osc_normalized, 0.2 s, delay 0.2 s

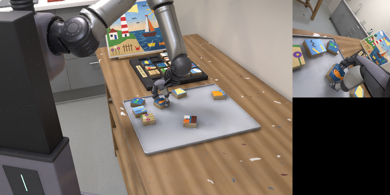R 220 -374 25, 0 0 -100, 64 77 0, 42, tips 12 11 105, 20 66 105, 6 66 105, -8 34 55. Base. Camera -721 -599 610, 83 25 -51, 26 -96 -5

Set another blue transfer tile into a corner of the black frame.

[0.011, 0.004, 0.110, 0.002, 0.000, -0.014, 0.43, 0.008, 0.081, -0.046, -0.006, -0.053, -0.012, 0.000, -0.047, -0.019, 0.000, 0.000, -0.009, 0.000, 0.000, 0.000]
